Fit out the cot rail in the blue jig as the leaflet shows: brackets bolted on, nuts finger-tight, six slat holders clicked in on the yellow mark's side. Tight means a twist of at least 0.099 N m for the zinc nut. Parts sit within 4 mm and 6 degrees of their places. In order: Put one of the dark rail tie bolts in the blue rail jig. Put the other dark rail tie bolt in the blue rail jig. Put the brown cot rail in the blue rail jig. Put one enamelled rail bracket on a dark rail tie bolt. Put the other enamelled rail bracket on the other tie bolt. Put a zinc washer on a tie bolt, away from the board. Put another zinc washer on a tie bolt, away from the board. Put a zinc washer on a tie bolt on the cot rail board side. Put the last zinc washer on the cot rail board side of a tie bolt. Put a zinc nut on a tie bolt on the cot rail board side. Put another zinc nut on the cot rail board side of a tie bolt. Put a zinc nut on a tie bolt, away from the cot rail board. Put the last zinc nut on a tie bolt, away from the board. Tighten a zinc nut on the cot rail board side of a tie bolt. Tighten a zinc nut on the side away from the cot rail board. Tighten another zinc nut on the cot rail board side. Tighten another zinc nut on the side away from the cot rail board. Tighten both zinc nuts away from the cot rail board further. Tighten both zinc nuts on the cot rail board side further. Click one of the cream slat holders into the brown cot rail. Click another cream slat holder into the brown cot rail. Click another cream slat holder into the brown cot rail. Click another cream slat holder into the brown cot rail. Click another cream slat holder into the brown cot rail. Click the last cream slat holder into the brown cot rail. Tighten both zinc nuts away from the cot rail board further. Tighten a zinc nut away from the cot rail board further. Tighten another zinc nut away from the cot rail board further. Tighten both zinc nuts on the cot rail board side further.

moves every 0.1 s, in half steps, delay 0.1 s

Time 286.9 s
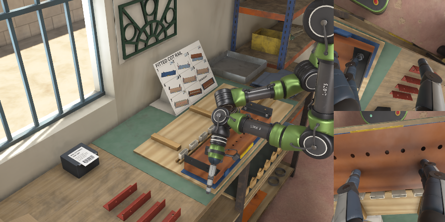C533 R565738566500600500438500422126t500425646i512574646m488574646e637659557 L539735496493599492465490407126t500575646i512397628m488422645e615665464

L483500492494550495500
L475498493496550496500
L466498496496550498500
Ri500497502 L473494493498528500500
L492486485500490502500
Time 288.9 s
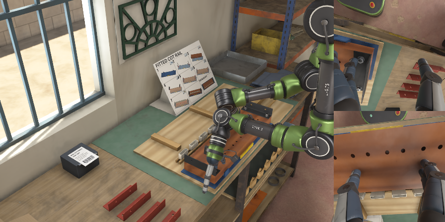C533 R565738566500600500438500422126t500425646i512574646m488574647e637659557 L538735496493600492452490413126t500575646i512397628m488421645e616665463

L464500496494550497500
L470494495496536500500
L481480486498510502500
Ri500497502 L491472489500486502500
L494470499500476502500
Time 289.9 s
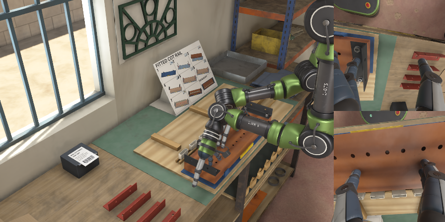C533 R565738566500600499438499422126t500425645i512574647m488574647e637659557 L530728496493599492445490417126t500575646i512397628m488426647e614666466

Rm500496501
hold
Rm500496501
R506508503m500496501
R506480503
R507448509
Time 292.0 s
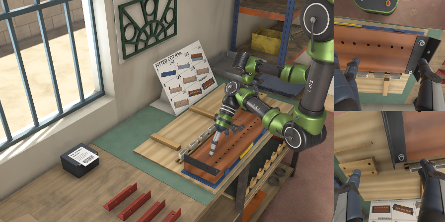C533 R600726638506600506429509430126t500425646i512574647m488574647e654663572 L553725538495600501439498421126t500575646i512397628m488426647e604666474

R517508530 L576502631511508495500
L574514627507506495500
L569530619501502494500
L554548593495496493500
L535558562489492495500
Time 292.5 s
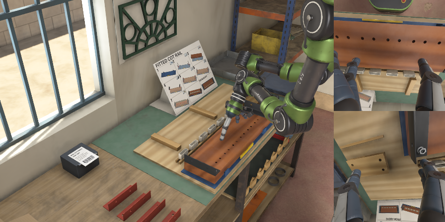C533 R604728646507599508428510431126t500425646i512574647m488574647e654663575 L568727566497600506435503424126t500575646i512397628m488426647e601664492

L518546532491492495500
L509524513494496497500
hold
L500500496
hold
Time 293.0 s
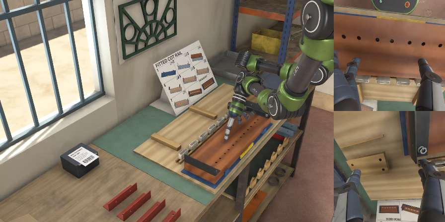C533 R604728646507599508428511431126t500425646i512574647m488574647e654663575 L572736574500600500438500421126t500575646i512397628m488426647e599660505

hold
hold
hold
R498498498 L500500496
hold
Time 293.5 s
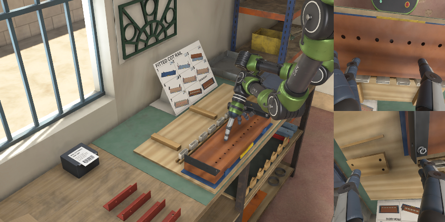C533 R604728646507599508428511431126t500425646i512574647m488574647e654663575 L572736574500600500438500421126t500575646i512397628m488426647e599660505

hold
hold
hold
L500506496
L500516496
L500522496
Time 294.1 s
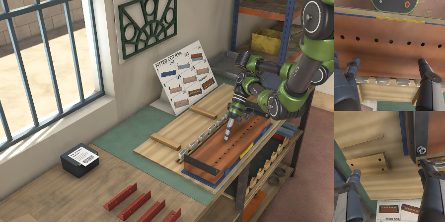C533 R604728646507599508428511431126t500425646i512574647m488574647e654663575 L572736574500600500438500421126t500575646i512397628m488426647e599660505

L500522496
L502514496500498500500
L502510496
hold
L500510496t500498501
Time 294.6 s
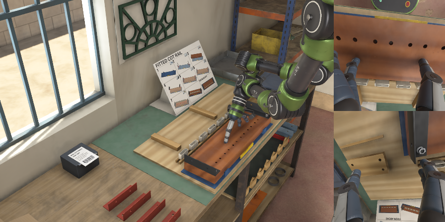C533 R604728646507599508428511431126t500425646i512574647m488574647e654663575 L572739574500600501439500421126t500576645i512397628m488425646e599660506

Lm500502501
hold
Rm500513494 Lm500503501
Rm500522488
Rm500524486
Rm500520486
hold
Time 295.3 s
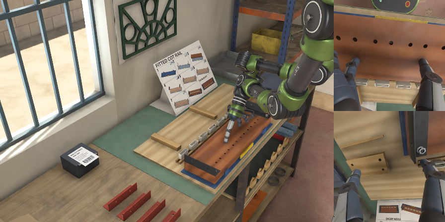C533 R604728646507599508428511431126t500425646i512574647m488595635e654663575 L572739574500600501439500421126t500576645i512397628m488425646e599660506

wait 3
Rm500501499
hold
hold
R498500498500492500500
R494502499500482498500
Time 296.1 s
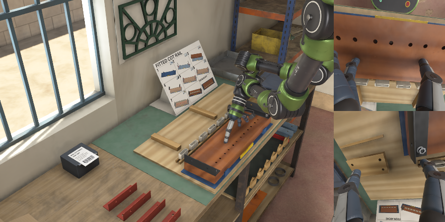C533 R604728646507599508429511431126t500425646i512574647m488603628e654663575 L572739574500600500439500421126t500576645i512397628m488425646e599660506

R490504499498468498500
R486506498498456498500
R482508498496444498500
R480508498496436496500
R480508500496434496500
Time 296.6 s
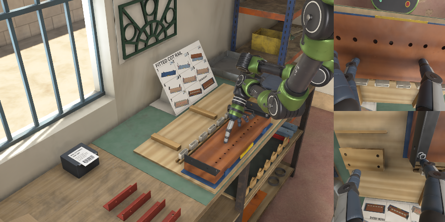C533 R602730646507599508451510413126t500425646i512574647m488604628e655663573 L572739574500600500439500421126t500576645i512397628m488425646e599660506

R482510500496438496500
R486516498498450498500
R488522497498464498500
R487524494500478500500
R485522492500492500500
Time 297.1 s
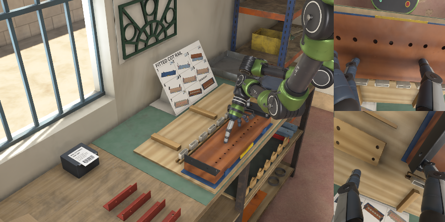C533 R598733646507599508487509401126t500425646i512574647m488604628e659664571 L572739574500600500439500421126t500576645i512397628m488425646e599660506

R493514489502512502500
R502504486504530504500
R506498487504544504500
R503496490504550504500
R502496496506552505500
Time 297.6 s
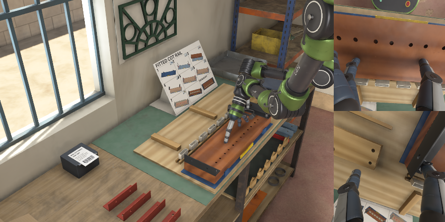C533 R600735644507599508476509403126t500425646i512569649m488604628e658664571 L573739574499600501439500421126t500577645i512397628m488426646e599660506

R502496502505554507500
R503496506507556507500
R507496509507558507500
R513496510507558507500
R515494510507552507500
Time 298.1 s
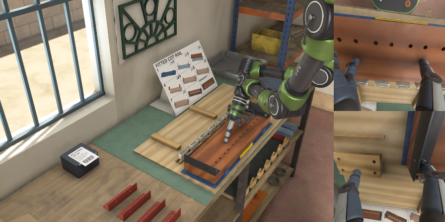C533 R604735643507599507446510416126t500425646i512570648m488604628e656664572 L572739574499600501439500421126t500577645i512397628m488425646e599660506

R500484516506518505500
R481474526502480500500
R465472528500448498500
R459478524498434498500
R461494510496430498500
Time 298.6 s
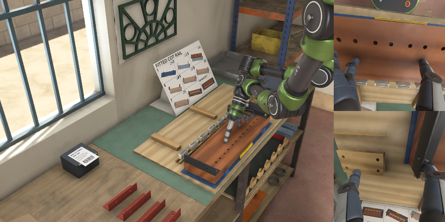C533 R603733646507599508455511412126t500425646i512572648m488604628e657664572 L572739574499600500439500421126t500576645i512397628m488425646e599660506

R468510494496432496500
R473518487498452496500 Lm500504502
R479516486500478498500
R491510487502508502500
R504504486502528504500
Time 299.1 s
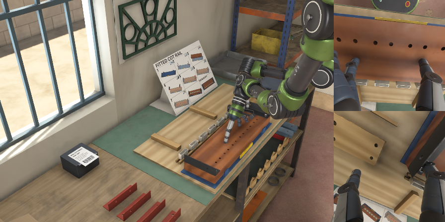C533 R597735646507599509489509401126t500425646i512574647m488604628e658664571 L572739574499600500439500421126t500576645i512397628m488424646e599660506

R512500487502542504500
R511498491504548504500
R510496497504550504500
R512496501504550504500
R518496504504550504500
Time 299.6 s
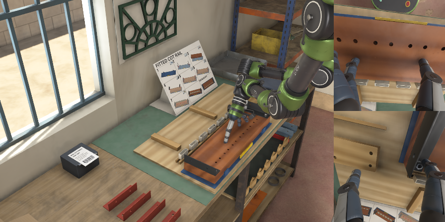C533 R599735644506599508461510409126t500425646i512577646m488604628e657664571 L572739574499600501439500421126t500576645i512397628m488425646e599660506

R523498507504548502500
R532496506504548502500
R536496504504542502500
R521486508502510500500
R500478516498470496500
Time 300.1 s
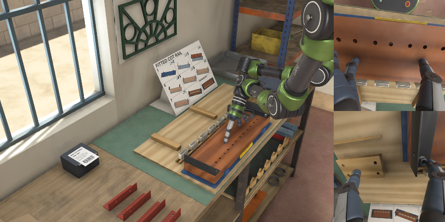C533 R604735644506599508433510426126t500425646i512584642m488604628e655663573 L572739574499600500439500421126t500576645i512397628m488424646e599660506

R484478518497438494500
R476488515495422491500
R469502505497420494500
R468512494497426494500
R471518487498448496500
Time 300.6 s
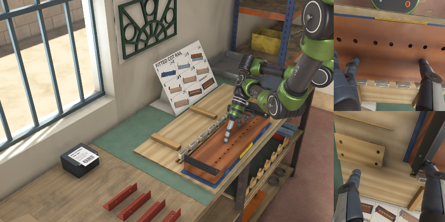C533 R600732647507599508473509404126t500425646i512575647m488604628e657664572 L572739574499600501439500421126t500576645i512397628m488425646e599660506

R478518485500474498500
R491510487502506502500
R504504486502528504500
R512498487504542504500
R511498491504546504500
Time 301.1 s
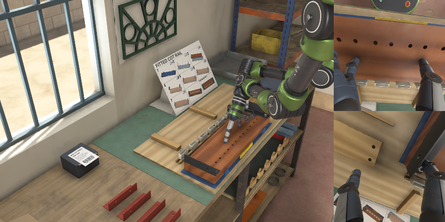C533 R598735644506599508481509402126t500425646i512574647m488604628e658664571 L572739574499600501439500421126t500576645i512397628m488425646e599660506

R510496497504548504500
R510496501504550504500
R517496506504550504500
R523498507504550504500
R532496506504550504500
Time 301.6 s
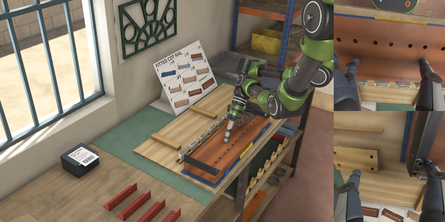C533 R601735644506599508449510415126t500425646i512579645m488604628e655663572 L572739574499600501439500421126t500576645i512397628m488424646e599660506

R534496504504544502500
R521486508500510500500
R500478516498470496500
R484478518497438494500
R474488515497424492500
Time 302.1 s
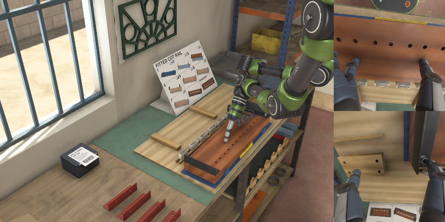C533 R604733646506600508442510419126t500425646i512580644m488604628e656663573 L572739574499600500439500421126t500576645i512397628m488424646e599660506

R469502505497420494500
R470510495497424494500
R479512490498448496500
R489506493500472498500
hold
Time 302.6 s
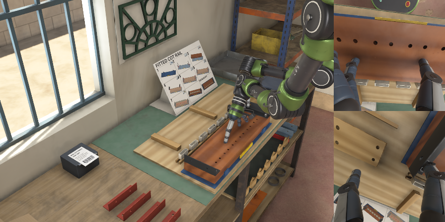C533 R598734646507599509488509401126t500425646i512574647m488604628e658664571 L572739574499600501439500421126t500576645i512397628m488425646e599660506

hold
hold
R494504495
R489510493500504500500
R493508487500516502500
R504504486502530502500
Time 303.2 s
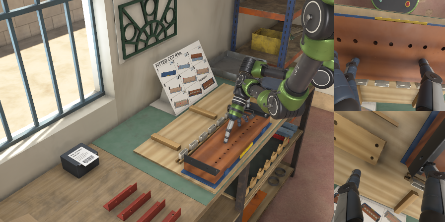C533 R597735646506599509490509401126t500425646i512574647m488604628e658664571 L572739574499600501439500421126t500576645i512397628m488425646e599660506

R512500487504542504500
R511498491504546504500
R510496497504548504500
R510496501504550504500
R517496506504550504500
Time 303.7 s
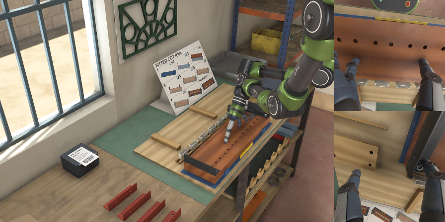C533 R599735644506599508465510407126t500425646i512576646m488604628e657664571 L572739574499600501439500421126t500576645i512397628m488425646e599660506

R523498507504550504500
R532498504504550504500
R536496502504542502500
R521486508500508500500
R500476516498468496500
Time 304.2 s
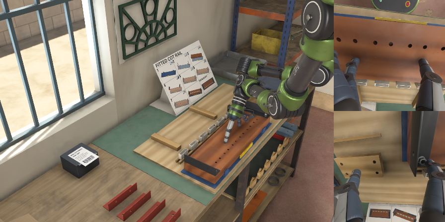C533 R603735644505599509435510425126t500425646i512583643m488604628e655663573 L572739574499600500439500421126t500576645i512397628m488424646e599660506

R484478520497438494500
R474490515497424492500
R469502505497420492500
R469512492497424494500
R471518487496448496500
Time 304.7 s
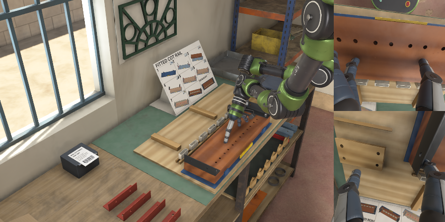C533 R601732647507599508467510406126t500425646i512575646m488604628e657664572 L572739574499600501439500421126t500576645i512397628m488425646e599660506

R478518485
R489510487502506502500
R504504486504528504500
R512500487504542504500
R511498491504548504500
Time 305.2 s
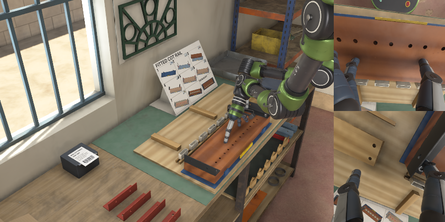C533 R597735645507599508484509402126t500425646i512574647m488604628e658664571 L572739574499600501439500421126t500576645i512397628m488425646e599660506

R510496497504550504500
R512496501504550504500
R517496506504550504500
R523496507504550504500
R532496506504550504500
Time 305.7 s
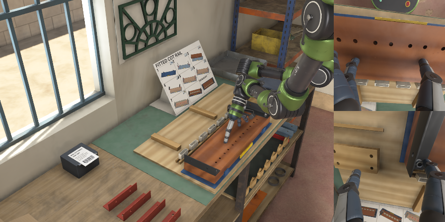C533 R600735644506599508452510413126t500425646i512578645m488604628e655663572 L572739574499600501439500421126t500576645i512397628m488424646e599660506

R536496502504542502500
R521486508500508500500
R500478516498468496500
R484478520497438494500
R474490515497424492500
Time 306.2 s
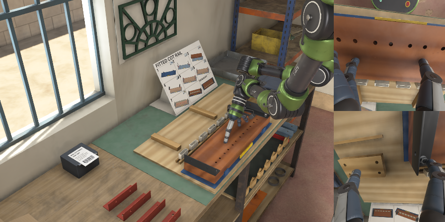C533 R604733645505600508438510422126t500425646i512582643m488604628e656663573 L572739574499600500439500421126t500576645i512397628m488424646e599660506

R470502503497422494500
R469512492497426494500
R471516487498448496500
R477516487500474498500
R489510487502506502500
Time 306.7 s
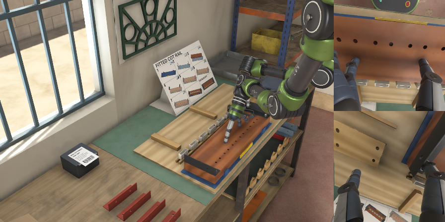C533 R598734646507599508486509401126t500425646i512574647m488604628e658664571 L572739574499600501439500421126t500576645i512397628m488425646e599660506

R504504486502528504500
R512500487502542504500
R511498491504546504500
R510496497504548504500
R512496501504550504500
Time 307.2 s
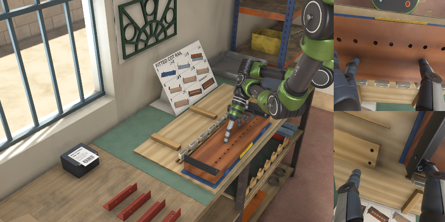C533 R599735644506599508471510405126t500425646i512575647m488604628e657664571 L572739574499600501439500421126t500576645i512397628m488425646e599660506

R517496506504550504500
R523498507504550504500
R532496504504550504500
R534496502504544502500
R521486508502510500500
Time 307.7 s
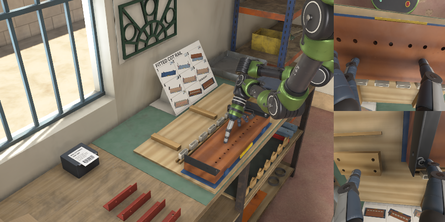C533 R602735644505600508440510420126t500425646i512581643m488604628e655663573 L572739574499600500439500421126t500576645i512397628m488424646e599660506

R500478518498470496500
R484478520497438494500
R474488515495424491500
R470502503497420494500
R469512492497426494500
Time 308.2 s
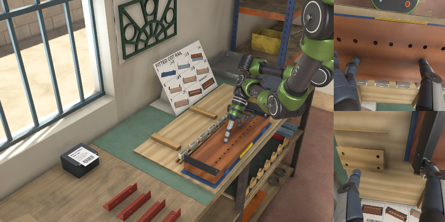C533 R602732647506600508456510411126t500425646i512575646m488604628e657664573 L572739574499600500439500421126t500576645i512397628m488425646e599660506

R471518487498448496500
R477516487
R489510487502506502500
R504504486502528504500
R512500487504542504500
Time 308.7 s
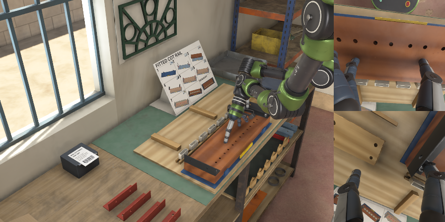C533 R597735645507599509488509401126t500425646i512574647m488604628e658664571 L572739574499600501439500421126t500576645i512397628m488425646e599660506

R513498491504548504500
R510496497504550504500
R512496501504550504500
R515496506504550504500
R523498507504550504500
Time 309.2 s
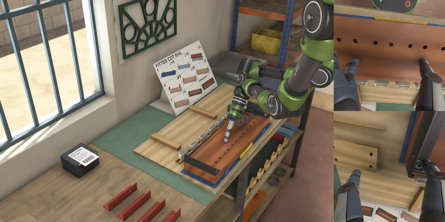C533 R600735644506599508458510410126t500425646i512577645m488604628e656664572 L572739574499600501439500421126t500576645i512397628m488425646e599660506

R532496506504550504500
R536496502504544502500
R527482507502522500500
R515470514500498498500
R504466515500494498500
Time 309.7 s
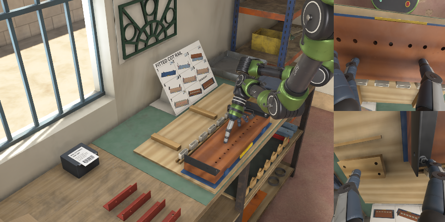C533 R604734644505599508432510427126t500425646i512584642m488604628e655663573 L572739574499600500439500421126t500576645i512397628m488424646e599660506

R495474506500502498500
R492478499502512500500
R490482497502516500500
hold
hold
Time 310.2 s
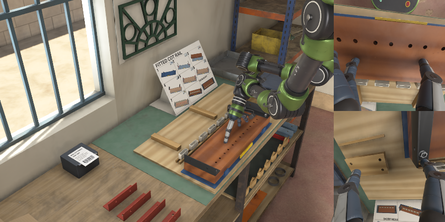C533 R604729646506599509431510429126t500425646i512574647m488604628e655663574 L572739574499600501439500421126t500576645i512397628m488425646e599660506

hold
hold
R496500498498492500500
R492502499498482500500
R488506499498468498500
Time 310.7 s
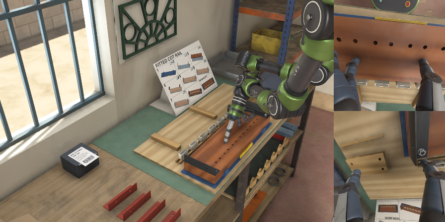C533 R604728646506599508430510429126t500425646i512574647m488604628e654663575 L572739574499600501439500421126t500576645i512397628m488425646e599660506

R484508500498456496500
R480510500496444496500
R478510501494436495500
R476512501494434495500
R478512501496438496500
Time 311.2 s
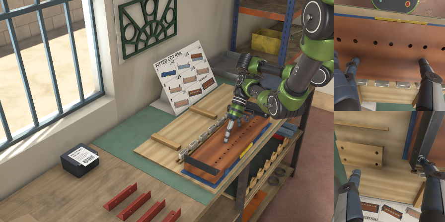C533 R600730647507599508461510409126t500425646i512574647m488604628e656663573 L572739574499600501439500421126t500576645i512397628m488425646e599660506

R482518500498450498500
R486522498498462498500
R487524494
R487518492500492500500
R493510487502512502500
